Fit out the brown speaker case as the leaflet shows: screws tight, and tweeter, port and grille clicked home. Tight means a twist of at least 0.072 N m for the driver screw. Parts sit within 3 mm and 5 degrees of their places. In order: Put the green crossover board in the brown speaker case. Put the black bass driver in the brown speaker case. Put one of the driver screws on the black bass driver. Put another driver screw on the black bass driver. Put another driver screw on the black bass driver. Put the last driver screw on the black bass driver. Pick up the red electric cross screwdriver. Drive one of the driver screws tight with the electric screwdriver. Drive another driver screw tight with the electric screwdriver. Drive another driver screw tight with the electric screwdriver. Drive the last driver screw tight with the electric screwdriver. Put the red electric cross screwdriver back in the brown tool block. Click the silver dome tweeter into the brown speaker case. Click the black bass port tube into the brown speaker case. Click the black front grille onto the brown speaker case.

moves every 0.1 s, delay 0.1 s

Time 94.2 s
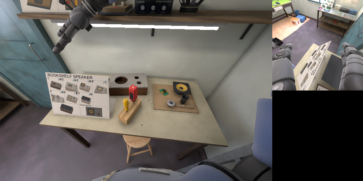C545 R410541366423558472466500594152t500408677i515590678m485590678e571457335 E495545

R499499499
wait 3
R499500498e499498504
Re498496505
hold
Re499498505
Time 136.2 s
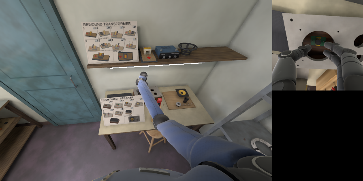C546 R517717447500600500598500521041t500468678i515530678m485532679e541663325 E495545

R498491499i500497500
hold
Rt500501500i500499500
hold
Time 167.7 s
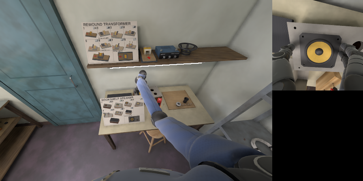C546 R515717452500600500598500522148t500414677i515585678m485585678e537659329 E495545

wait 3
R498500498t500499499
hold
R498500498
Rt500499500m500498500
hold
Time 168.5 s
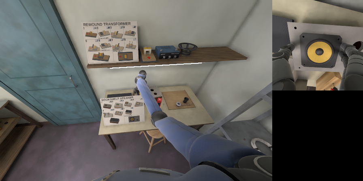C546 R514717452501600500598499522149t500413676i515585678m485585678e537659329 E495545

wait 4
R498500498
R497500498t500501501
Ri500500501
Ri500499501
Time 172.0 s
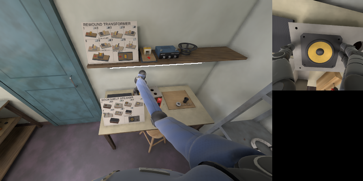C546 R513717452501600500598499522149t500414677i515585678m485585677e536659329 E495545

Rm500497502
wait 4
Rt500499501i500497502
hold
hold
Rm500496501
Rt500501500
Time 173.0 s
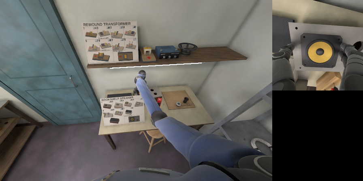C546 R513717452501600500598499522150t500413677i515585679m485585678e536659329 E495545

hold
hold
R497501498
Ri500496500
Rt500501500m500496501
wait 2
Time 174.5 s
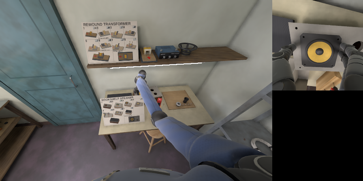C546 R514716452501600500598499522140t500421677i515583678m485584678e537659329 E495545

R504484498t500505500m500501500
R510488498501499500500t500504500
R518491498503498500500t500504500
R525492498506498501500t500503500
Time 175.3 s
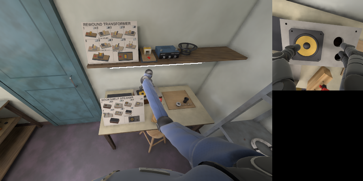C546 R530708452499599514597497526129t500433677i515584678m485585678e547667320 E495545

R537497496513497498500t500502500
R539497495513497497500t500494500i500498500m500499500
R539498494512497496500t500505502i500487503m500488503
R539497494512497495500t500493500i500496500m500497500
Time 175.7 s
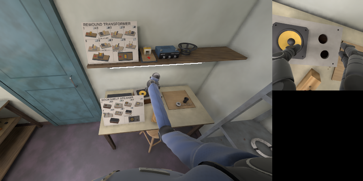C546 R546707451500594533595489529128t500433677i515584678m485585678e549676307 E495545

R540497494511498494500t500503500i500491500m500490500
R540498493510498494500t500501499i500492499m500492499
R539498492509497494500i500490499m500491499
R538498491508497493500t500503499i500489499m500490499
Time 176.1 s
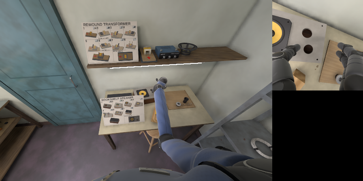C545 R564706449505588547593478531118t500433677i515573678m485574679e547682296 E495545

R539498490506497493500t500504500i500488500m500489500
R538498489504498493500t500504500i500487500m500488500
R538498488502498493500t500505500i500487500m500488500
R538499487500497493500t500506500i500488500m500488500
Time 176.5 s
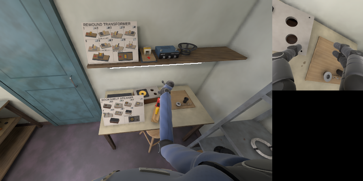C545 R582706445511583555588467533100t500437677i515559678m485561678e547685289 E495545

R538499486499497494500t500507500i500488495m500488499
R537499486499497494500t500507500i500488489m500488493
R537500485498497494500t500508500i500487483m500488488
R536501484498497494500t500509498i500489487m500487484
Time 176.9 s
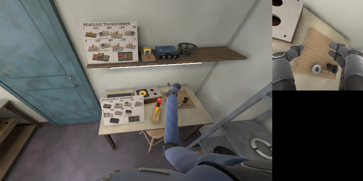C545 R599706440516582555583459537077t500445677i515543673m485546676e554687285 E495545

R537502484497497494500t500511490i500489492m500489488
R537502485495496495500t500512486i500490498m500490493
R538503486493496496500t500512485i500488500m500491498
R537504486492497497500t500511490i500488500m500487500
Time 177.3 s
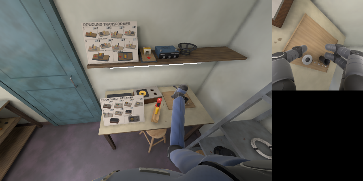C545 R615707433519583552577455544049t500458669i515529660m485531661e562688282 E495545

R537505487491497498500t500508495i500495500m500488500
R537506487489496499500t500506499i500495500m500495500
R538506488488495500500t500505500m500496500
R538508489488495501500t500505500m500498500
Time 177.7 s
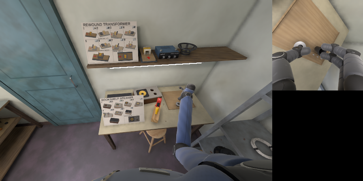C545 R632711427519589541573459555027t500469659i515519660m485519660e571686285 E495545

R537510489487496502500t500508500
R537510490487496502500
R535512490488495503500t500506500
R532514492488495505500t500502499i500498499m500499499
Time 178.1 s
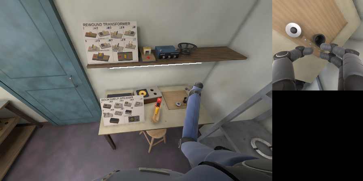C545 R648716422514596524570473566017t500477659i515517660m485517660e582680292 E495545

R529516493488496505500t500508495i500493496m500493496
R526517494489496505500t500502500i500500499m500501500
R522520494490496505500t500503499i500498499m500498499
R517522495492497505500t500498502i500504502m500503502
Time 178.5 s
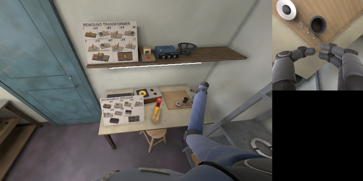C545 R661724419505600508566491574007t500483656i515513658m485513658e591673302 E495545

R511520496495498503500t500499501m500502501
R506516498
R502511498500499500500
R500505499
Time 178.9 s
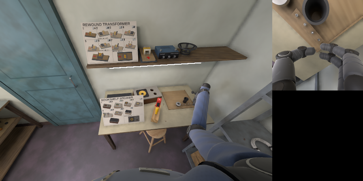C546 R666734417500600499564501577012t500482658i515516660m485516660e596667307 E495545

R499501499
hold
hold
hold
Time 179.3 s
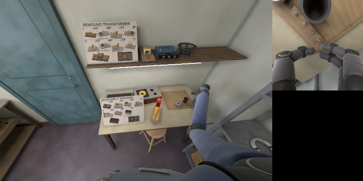C545 R667736417500600499563501577012t500482658i515517660m485517660e596667307 E495545

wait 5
R495501503
R492504507
R492505507501500499500
R494505505
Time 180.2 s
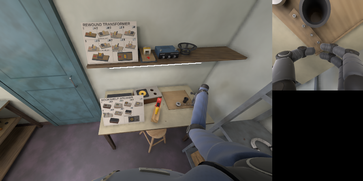C545 R665737419500600499563501577012t500482658i515517660m485517660e595667309 E495545

R496506502
R499506500
R500507499
R499506499
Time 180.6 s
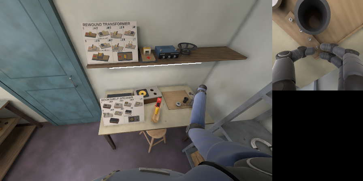C545 R664741421500600500563500577012t500482658i515517660m485517660e595667309 E495545

R499502499
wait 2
Rt500499501
hold
Rt500499502
Ri500501502
hold
Rt500499502
hold
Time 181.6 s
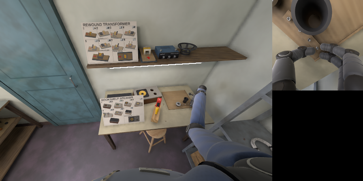C545 R664742421500600500563500577012t500482658i515516660m485517660e595667310 E495545

Rt500503501i500497501m500496500
R499500498t500504500i500495500
R499499498t500504500m500495500
Rt500498500i500501500m500495500
R499498499m500495500
Rt500499500i500500501m500501500
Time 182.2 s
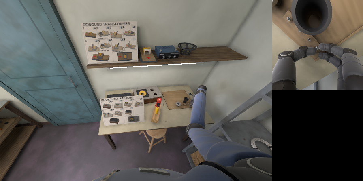C545 R664742421500600500563500577004t500485658i515512660m485512660e595667309 E495545

Ri500498500m500500499
hold
hold
hold
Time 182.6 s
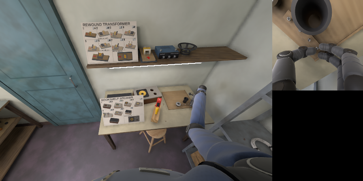C545 R664742421500600500563500577005t500484658i515512660m485512660e595667309 E495545

hold
R499496499
R499493499
R499491499
R499490498
Rt500505501i500496501m500496501
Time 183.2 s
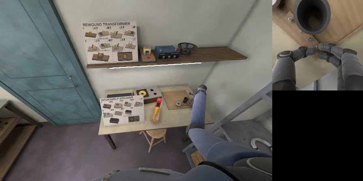C546 R664740421500600500563500577005t500484658i515512660m485511660e595667309 E495545

hold
Rt500505500i500495500m500496500
R499494499t500502500i500499500m500499500
R498483498t500500499i500499499m500499499
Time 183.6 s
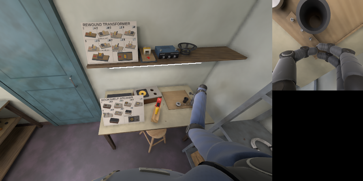C545 R664739421500600500563500577000t500489659i515508660m485508660e595667309 E495545

R494471497t500500499
R486461495
R477458494i500499500m500499500
R465464492
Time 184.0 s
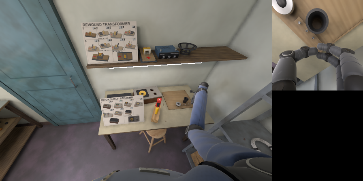C546 R661728420501600501563499577000t500489658i515508660m485507660e593669307 E495545

R454472491499501501500
R448482491499503501500
R445490491499503501500
R444495493499502501500
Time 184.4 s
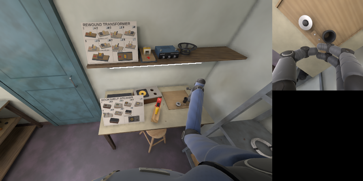C545 R644716417501600501565499576000t500490658i515507660m485506660e586675301 E495545

R443499496499503501500
R443501501499503501500
R443502506500503501500
R446500513500503500500
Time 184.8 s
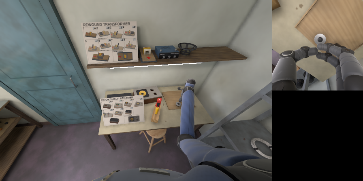C545 R619716416501600500568499573000t500490658i515507660m485506660e578680296 E495545

R448499518500503501500
R448498520500503501500
R448496519500503501500
R447494515500503501500
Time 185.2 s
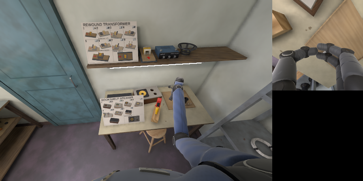C545 R596716423501600500572499570000t500490658i515507660m485506660e571679299 E495545

R445494512500503501500
R445495508501503500500
R445494505501503500500
R445494502500503501500
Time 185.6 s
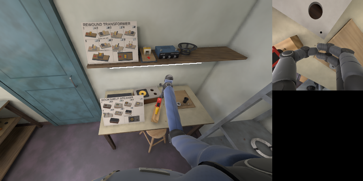C546 R573715429501600500575499566000t500490658i515507660m485506660e565678303 E495545

R444494501500503501500
R444494500500503501500
R445495498500503501500
R443495497500503501500
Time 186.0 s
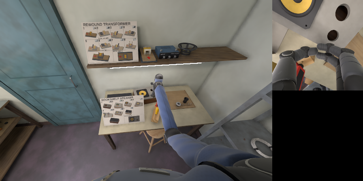C545 R549713431501600500578499563000t500490658i515507660m485506660e558677305 E495545

R443495497500503501500
R445496497
R446498496500502500500
R453500496500502500500
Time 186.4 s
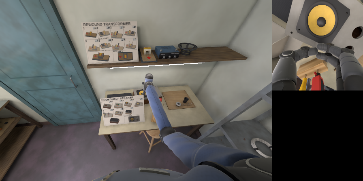C545 R525711430500600500580500560000t500490658i515507660m485506660e550676307 E495545

R462502496500502501500
R476505497
R489506498
R496504499
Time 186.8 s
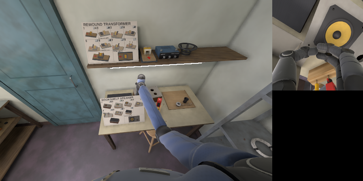C546 R509713429500600500582500557000t500490658i515507660m485506660e544675309 E495545

hold
hold
hold
hold
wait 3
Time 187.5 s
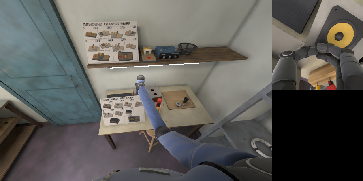C546 R508715429500600500582500557000t500490658i515507660m485506660e543675308 E495545

hold
R500490499
R503482499501500500500t500498500i500503500m500503500
R512481503503500500500t500494501i500508501m500508501
R523485506506499499500t500493501i500510500m500510500
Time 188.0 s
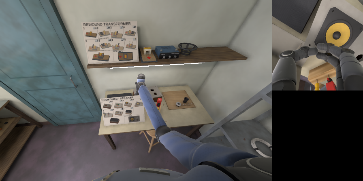C546 R509710429500600501582500557000t500489658i515508660m485507660e544675309 E495545

R533488509511499499500
R539490509516499500500t500497500i500504500
R542491509518498499500
R543492509519498497500
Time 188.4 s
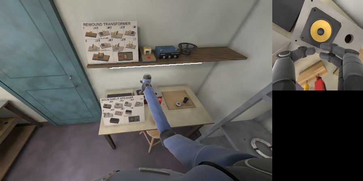C546 R525705434500598519581489557011t500482659i515517660m485516660e551678303 E495545

R546493509519499496500
R549494509519499495500
R552494509518499493500
R553495507517499492500
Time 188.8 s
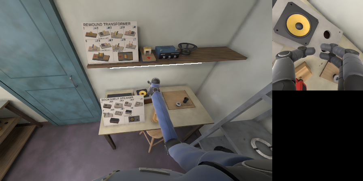C545 R546703439505589545578469554012t500482658i515517660m485517660e558684291 E495545

R553496505515499492500
R553498503513500492500
R553500499510500491500e526504480
R553502495506500491500e531502482
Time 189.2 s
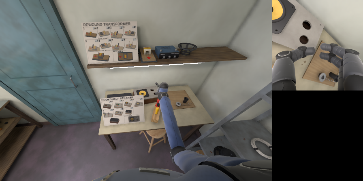C545 R569701442514578561573450547012t500482658i515517660m485517660e566688280 E495545

R554503490503500492500e529500484
R552505486500500492500e524500485
R551507482499500493500e522500484
R549508480498500493500e520500484
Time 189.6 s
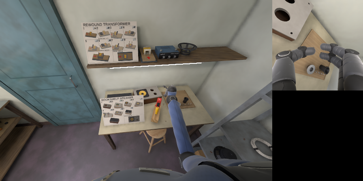C545 R593704438523574563566440546012t500482658i515517660m485517660e578689272 E495545

R548509479496500494500e516499487
R549510479494500495500
R550510481491500497500
R550510483488500499500
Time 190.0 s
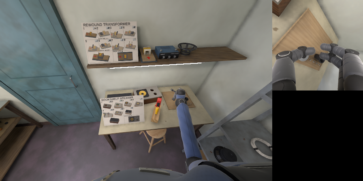C545 R615709429529577558561439551012t500482658i515517660m485517660e585689265 E495545

R551509486485500501500
R551510488483499502500
R552510490483499504500
R552512492482499506500
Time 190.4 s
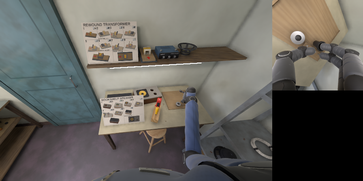C545 R638714422526588540561453564012t500482658i515517660m485517660e584687273 E495545

R549514493482499508500
R545516495483499508500
R539520496484498509500
R532523497485498510500
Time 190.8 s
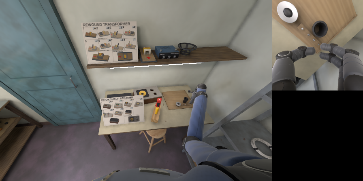C545 R658723419513598516564479574012t500482658i515517660m485517660e587679292 E495545

R523525498488499508500
R515526499492499506500
R506519498496499503500
R502509499
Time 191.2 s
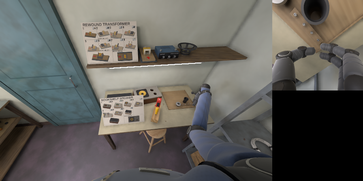C546 R667735418500600501564500577012t500482658i515517660m485517660e596668306 E495545

R499503499
hold
hold
hold
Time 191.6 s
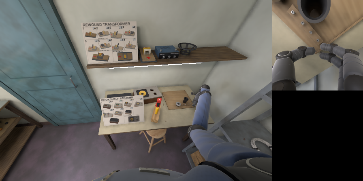C545 R667737418500600500563499577012t500482658i515517660m485517660e597667307 E495545

hold
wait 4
R495499502
R491501506
R490503506
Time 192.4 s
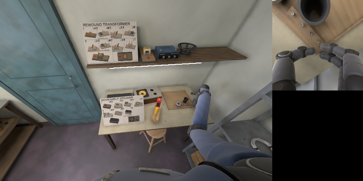C545 R666737419500600501563499577012t500482658i515517660m485517660e597667307 E495545

R493504504500500501500
R496505502
R498506500500500500500
R499506499
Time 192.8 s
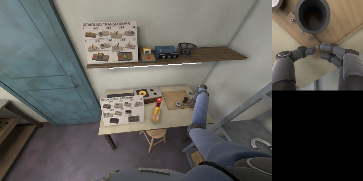C546 R664741421499600500563500577012t500482658i515517660m485517660e596667309 E495545

R500504499
R499502499
R499501499
hold
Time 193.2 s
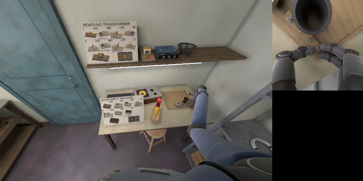C545 R664742421500600500563500577012t500482658i515516659m485517660e597666309 E495545

Rt500499501
Ri500501501
hold
Rt500499502
hold
Ri500502502
hold
Rt500503501i500497501m500496500
R499499499t500504501i500496501
R499498499i500495500m500495500
Rt500499500i500495500m500495500
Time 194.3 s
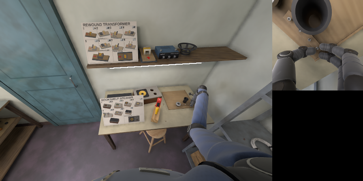C545 R664742421499600500563500577006t500485659i515514660m485514660e597666309 E495545

Ri500495500m500495500
Ri500495500m500495500
Rt500501500i500500499m500501500
Ri500501500m500502500
